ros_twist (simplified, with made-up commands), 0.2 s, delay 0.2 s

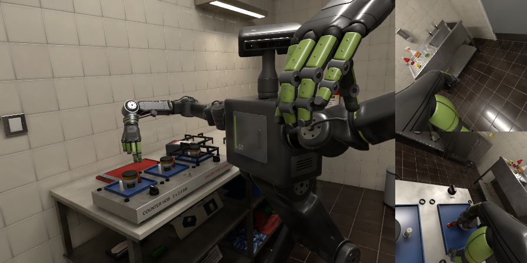R 351 -429 1025, 0 0 -100, 28 96 -1, 48, tips 15 15 124, 24 78 125, 7 78 125, -10 40 66, -21 39 60. L 325 427 1301, 0 0 -100, -100 0 0, 96, tips 15 12 123, 21 -106 124, 4 -106 125, -13 -107 122, -28 -104 102. Base. Camera 598 635 1350, -44 -87 -21, -88 46 -6

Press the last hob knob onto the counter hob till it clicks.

right_twist: {linear: {x: -0.075, y: -0.166, z: -0.033}, angular: {x: 0.01, y: 0.01, z: -0.73}}
right_gripper: {position: 0.048}
right_thumb: {thumb_x: 0.000, thumb_y: 0.000, thumb_z: 0.000}
right_index: {index_x: 0.000, index_y: 0.000, index_z: 0.000}
right_middle: {middle_x: 0.000, middle_y: 0.000, middle_z: 0.000}
right_ring: {ring_x: 0.000, ring_y: 0.000, ring_z: 0.000}
right_little: {little_x: 0.000, little_y: 0.000, little_z: 0.000}
left_twist: {linear: {x: -0.002, y: -0.001, z: 0.001}, angular: {x: 0.00, y: 0.00, z: 0.00}}
left_gripper: {position: 0.096}
left_thumb: {thumb_x: 0.000, thumb_y: 0.000, thumb_z: 0.000}
left_index: {index_x: 0.000, index_y: 0.000, index_z: 0.000}
left_middle: {middle_x: 0.000, middle_y: 0.000, middle_z: 0.000}
left_ring: {ring_x: 0.000, ring_y: 0.000, ring_z: 0.000}
left_little: {little_x: 0.000, little_y: 0.000, little_z: 0.000}
cmd_vel: {linear: {x: 0.000, y: 0.000}, angular: {z: 0.00}}
